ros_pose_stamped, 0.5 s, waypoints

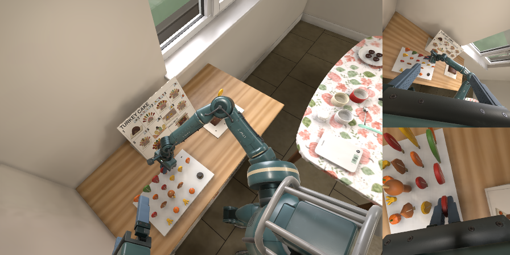R 522 -301 92, 24 31 -92, 78 -63 0, 8. L 449 -23 651, 22 -74 -63, -51 -64 57, 110. Base. Camera 284 -4 1114, 9 -47 -88, -100 -4 -8
right_pose: {position: {x: 0.5223, y: -0.3013, z: 0.0921}, orientation: {x: -0.884, y: -0.422, z: -0.181, w: 0.089}}
right_gripper: {position: 0.0082}
left_pose: {position: {x: 0.4488, y: -0.0235, z: 0.6513}, orientation: {x: 0.882, y: -0.199, z: 0.211, w: 0.372}}
left_gripper: {position: 0.1100}
base: {forward: 0.0000, left: 0.0000, turn_left: 0.000}

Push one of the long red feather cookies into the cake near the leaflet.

right_pose: {position: {x: 0.5326, y: -0.3409, z: 0.1281}, orientation: {x: -0.892, y: -0.423, z: -0.142, w: 0.073}}
right_gripper: {position: 0.0059}
left_pose: {position: {x: 0.4490, y: -0.0235, z: 0.6513}, orientation: {x: 0.882, y: -0.199, z: 0.211, w: 0.372}}
base: {forward: 0.0000, left: -0.0001, turn_left: 0.000}
